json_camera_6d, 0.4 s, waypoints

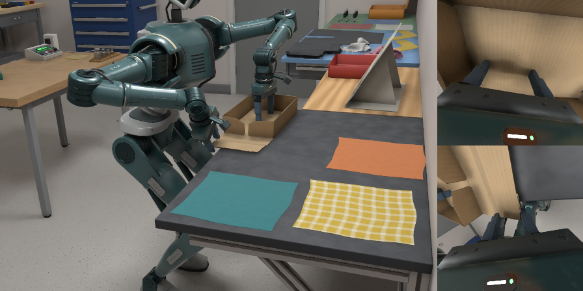R -16 -11 1545, 25 56 79, -31 82 -48, 42. L 168 -114 1779, 4 93 37, -53 33 -78, 85. Base. Camera 1358, -4 -93 -37
{"right": {"position": [-0.016, -0.011, 1.545], "rotation": [0.918, 0.121, -0.378, -0.306, 0.823, -0.479], "gripper": 0.042}, "left": {"position": [0.168, -0.114, 1.779], "rotation": [0.845, 0.163, -0.510, -0.534, 0.333, -0.777], "gripper": 0.085}, "base": [0.000, 0.000, 0.000]}

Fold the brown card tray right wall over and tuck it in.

{"right": {"position": [-0.016, -0.031, 1.538], "rotation": [0.918, 0.120, -0.378, -0.305, 0.821, -0.483], "gripper": 0.039}, "left": {"position": [0.165, -0.109, 1.782], "rotation": [0.843, 0.174, -0.509, -0.537, 0.333, -0.775], "gripper": 0.085}, "base": [0.000, 0.000, 0.000]}
